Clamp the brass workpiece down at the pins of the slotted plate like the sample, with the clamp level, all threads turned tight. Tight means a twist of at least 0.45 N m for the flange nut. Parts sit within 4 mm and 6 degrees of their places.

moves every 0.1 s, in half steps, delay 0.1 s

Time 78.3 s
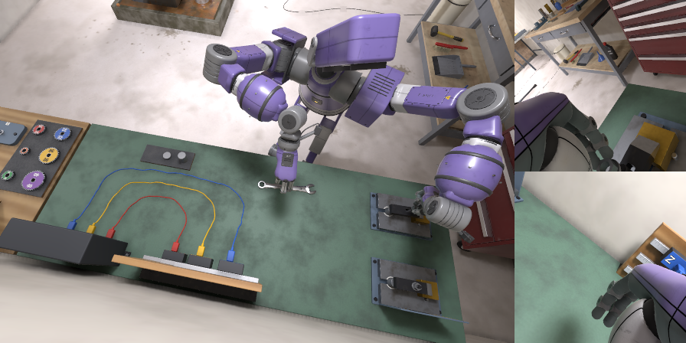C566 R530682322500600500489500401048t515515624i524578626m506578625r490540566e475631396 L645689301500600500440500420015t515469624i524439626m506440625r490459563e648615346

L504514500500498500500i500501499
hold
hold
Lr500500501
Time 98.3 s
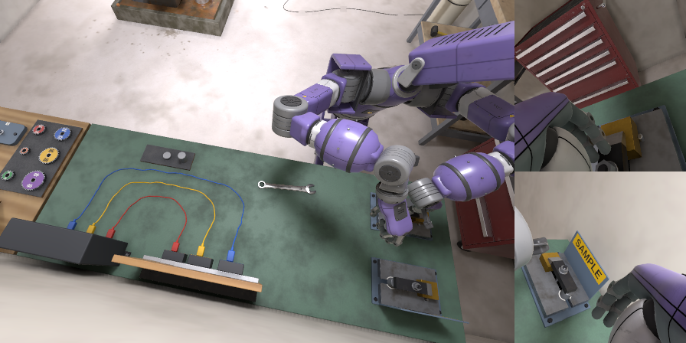C566 R591659280500600500541500409048t515515624i524578626m506578625r490540566e526632349 L646697301500600500402500481023t515473624i524434625m506434625r490460566e681622328

Lt501489497i499505498m500505498r500500498e492490505
L500498500500502500500t500498500i500504500m500504500r500500499
L500500502500508500500t500503501i500503501m500504501
L500500500500516500500i500502501m500498501r500500501
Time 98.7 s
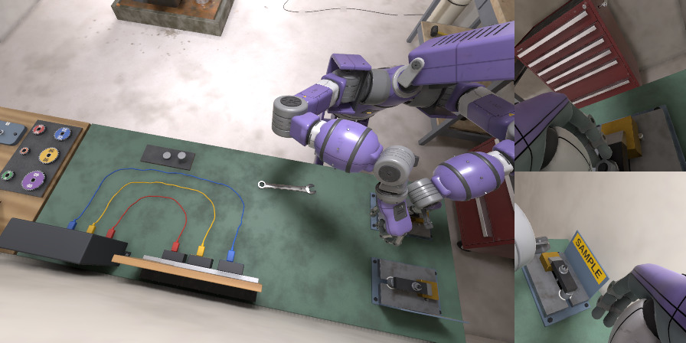C566 R591659280500600500541500409048t515515624i524578626m506578625r490540566e526632349 L646697301500600500402500482017t515470624i524438625m506439625r490460565e680621328

L500502500500532500500t500495499i500501499m500502499
L500500500500550500500t501482495i499507497m500508496r500500498
L500500502500580500500t503472489i498512495m499514494r500500497
L500500500500604500500t502471488i498513496m499514494r500500497e557496508
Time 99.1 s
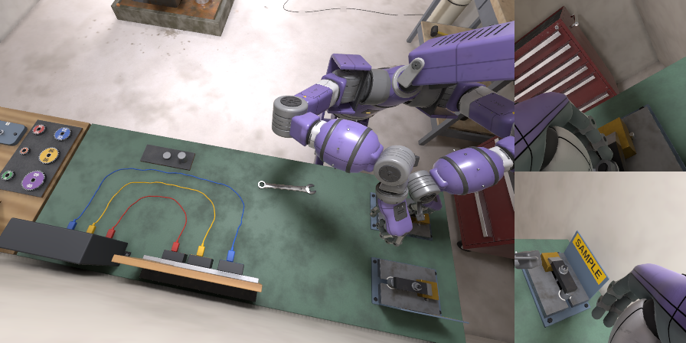C566 R591659280500600500541500409048t515515624i524578626m506578625r490540566e526632349 L646698301500600500402500518012t517467624i523441624m506441624r490460564e683618330

L502500502500616500500i498512496r500500497
L502500502500620500500r500500497e597514514
L502500502500622500500r500500497
L502500500502622500500t499473488r500499497
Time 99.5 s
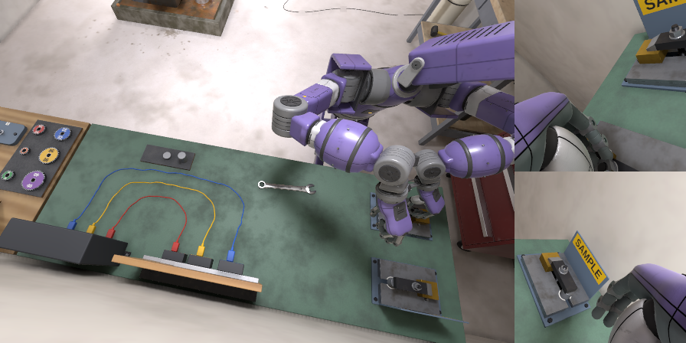C566 R591659280500600500541500409048t515515624i524578626m506578625r490540566e526632349 L646698301500600500457500590010t518466623i523441624m506441624r490460560e701620332

L502500502502622500500e625544542
L504500502500618502500t498474489r500499497
L504500502500612502500
L504500500500610502500t497476490i498511496r500499498e577528549
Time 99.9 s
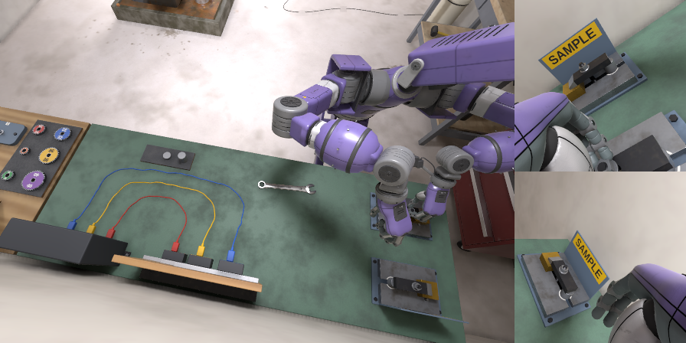C566 R591659280500600500541500409048t515515624i524578626m506578625r490540566e526632349 L646698301501600500537499593010t518466623i523441625m506441625r490458557e724629342

L504500500500598500500
L504500500500586502500t497477491m500512495r500499499
L502500498500580502500t497478491
L502500498500578502500i499510496e514548497
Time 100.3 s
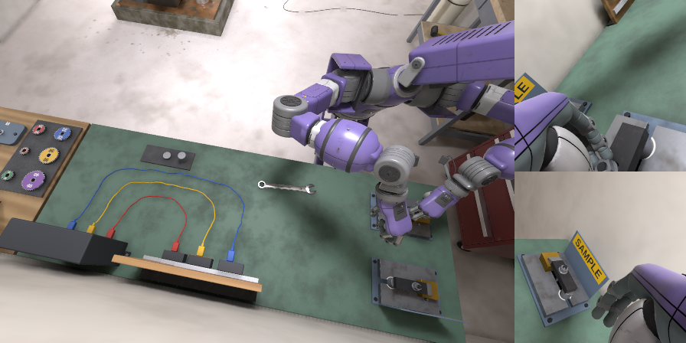C566 R591659280500600500541500409048t515515624i524578626m506578625r490540566e526632349 L646697301500600500580500561011t517466624i523441625m506440625r490457555e731633347

L502500498500580500500t497478491m499511494e507578484
L502500498502584500500t497479492i499509497m499511495e494590474
Re500500500 L504500498502594500500
L502500498502608500500e451550451
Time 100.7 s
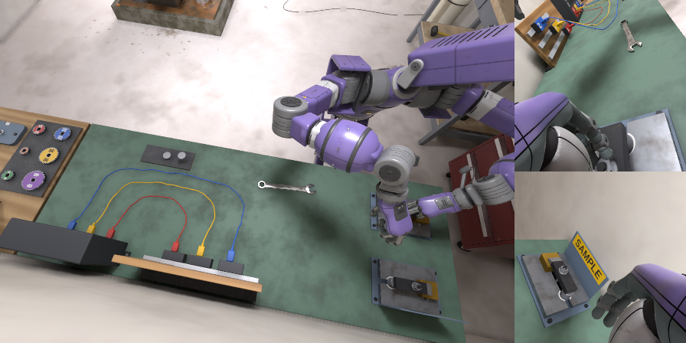C566 R591660280500600501541501409048t515515624i524578626m506578625r490540566e527633349 L646698301501600500600499505011t516466623i524442625m506440625r490457555e730647342

L502500496502618500500t498479491i498509496m500513494
L500502498502620502500t498480492
L500502498502622500500e402506440
L500500498502620500500t499478491i497510496m499514493e398488449
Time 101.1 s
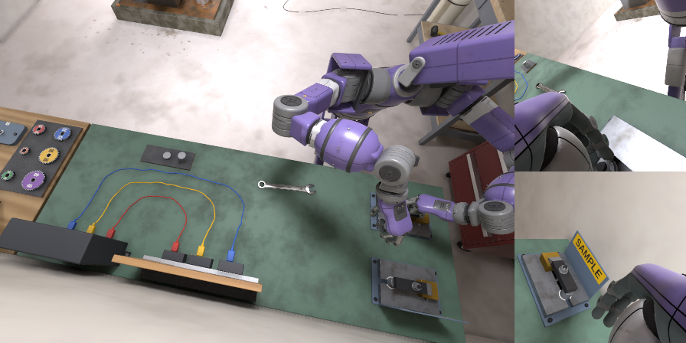C566 R591659280500600500541500409048t515515624i524578626m506578625r490540566e526631349 L646698301500600500571500429010t516466623i524442624m507439625r490457555e714653330

L498500498500622500500t499475490i497510496m499515493
L498500500500622500500i498511496e402470466
L496500500500624498500t499475489i498511496
L498500500500618498500
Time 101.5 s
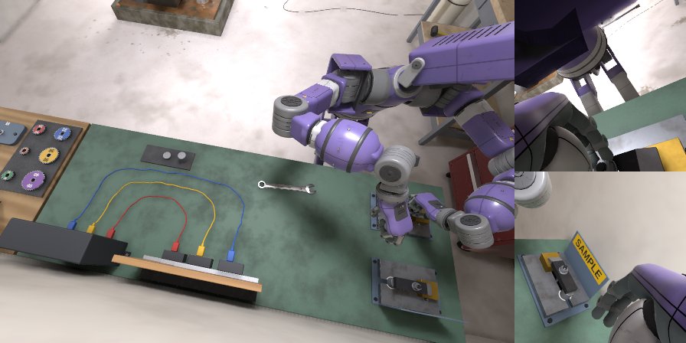C566 R592659280500600500541500409048t515515624i524578626m506578625r490540566e526632349 L646698301499600499493499400010t515466623i524442624m507439625r490457555e695648323

L498500502502608498500i498510496
L498500502500586498500e448410507
L498500502500564498500
L500500502500542498500t500476489i498509496
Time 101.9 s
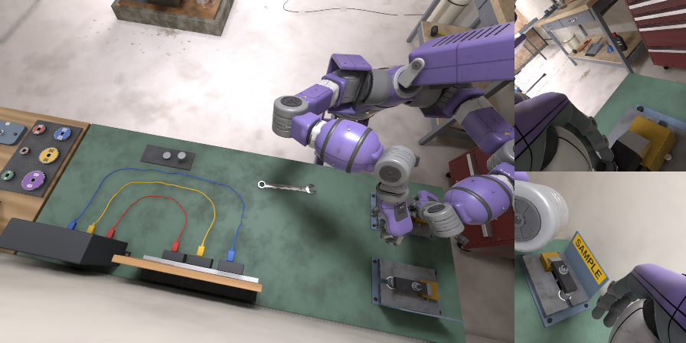C566 R591659280500600500541500409048t515515624i524578626m506578625r490540566e526632349 L646698301500600500432500426010t515466623i524443624m507440625r490457555e685636323

L500500502502522500500
hold
hold
Lt500477491i498508497m499513494
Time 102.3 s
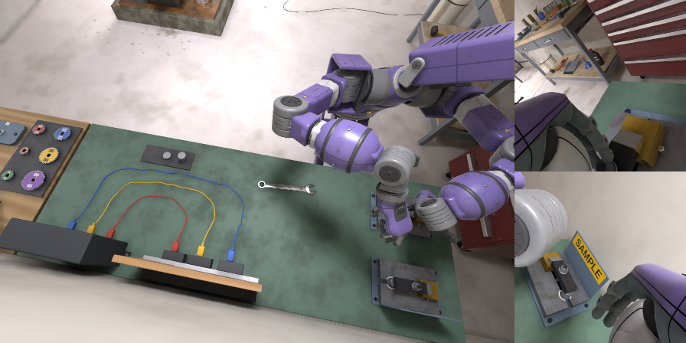C566 R591659280500600500541500409048t515515624i524578626m506578625r490540566e526632349 L646698301500600500428500431010t515467623i524443624m507440625r490457555e685636323

L500500504500496500500t500489497i499504499m499506498
L500500504500494500500t500501500i500499500m500499500
L500500502500488500500
L500500502500472498500t500501500i500498500m501498500e502502500
L500500502500452500500t500501500i500498500m500498500
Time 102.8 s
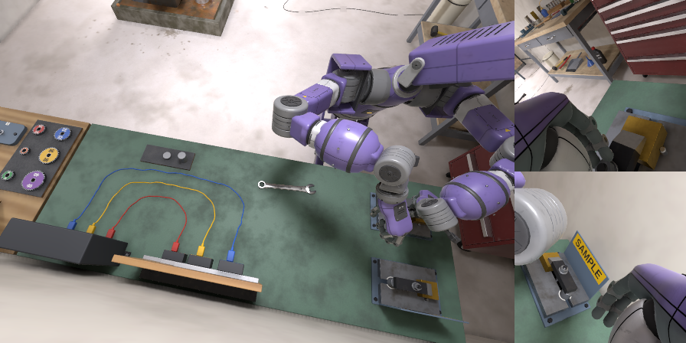C566 R591659280500600500541500409048t515515624i524578626m506578625r490540566e526632349 L646698301500600500432500427015t515469624i524441624m507438625r490457555e685636323

L500500500500424500500t500503500i500496500m500496500e520506501
L500502500500400500500t500505500i500492500m500494500r500502505
L502500498500386500500t500505500i500491501r500503506
L502500500500386500500i500495501r500502506
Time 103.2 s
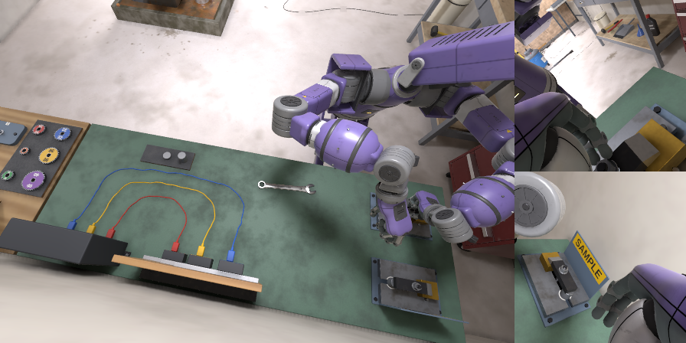C566 R591659280500600500541500409048t515515624i524578626m506578625r490540566e526632349 L646698301500600500483500401025t515474624i524435624m507433625r490459558e693638324

L502500500500386500500t500501501r500500506e580488525
L500500500500386502500m499499500
L500498500500386502500r500500503
L502500502500386502500
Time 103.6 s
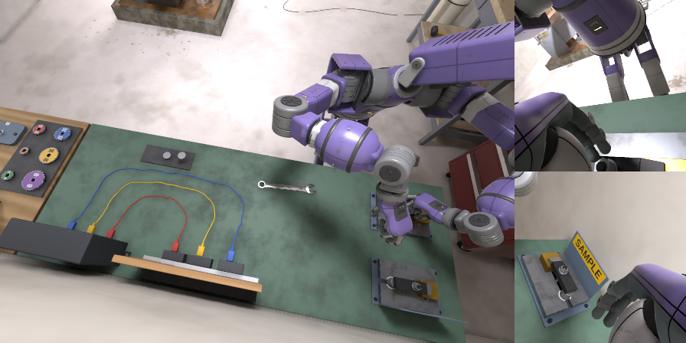C566 R591659280500600500541500409048t515515624i524578626m506578625r490540566e526632349 L646698301501600500560499420029t515476625i524431625m506431625r490460565e710637330

L502500502500386500500
L500500502500388500500e572472559
L500500500498390502500
L500498500498394502500e528428554
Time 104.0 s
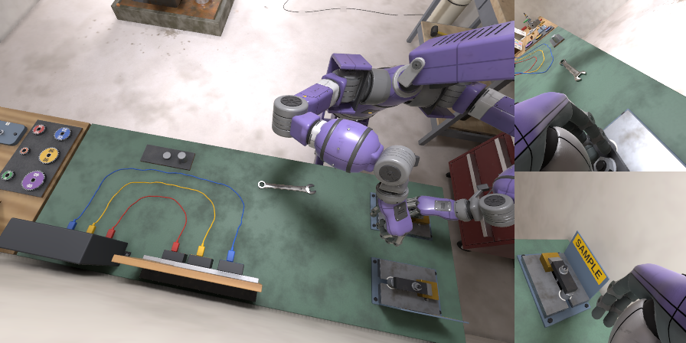C566 R591659280500600500541500409048t515515624i524578626m506578625r490540566e526632349 L646698301501600501599499488029t515475625i524431625m506431625r490460566e725632342

L498496502498416502500
L498498502500438500500
L498502500500452500500
L500500500500456500500e453424517
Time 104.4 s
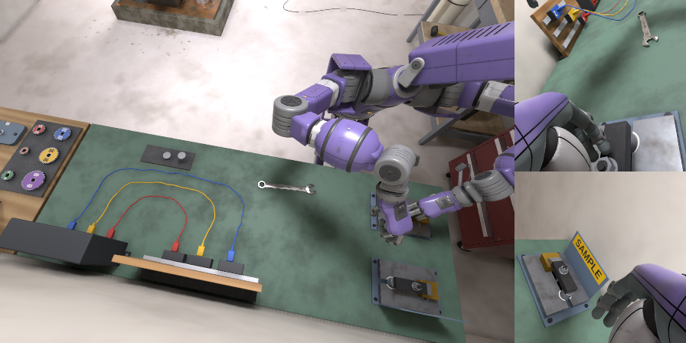C566 R591659280500600500541500409048t515515624i524578626m506578625r490540566e526632349 L646698301500600500591500542029t515475625i524431625m506431625r490460566e722616348

L502500502500456500500e465448512
L500500502500456500500e486480507
L500500500500452500500e504504500
L500500500500450500500e513522491
